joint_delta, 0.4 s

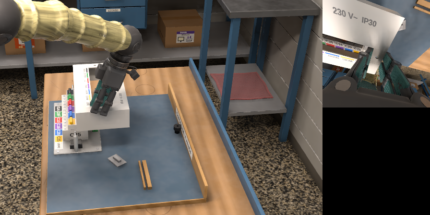R joints 138 27 27 94 -29 -77 42, 715 -236 192, -35 9 -93, -30 -95 2, 27. Torso joints 605. Camera 259 -1454 1050, 40 73 -55, 89 -46 4

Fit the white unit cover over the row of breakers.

R525517488618490580542490
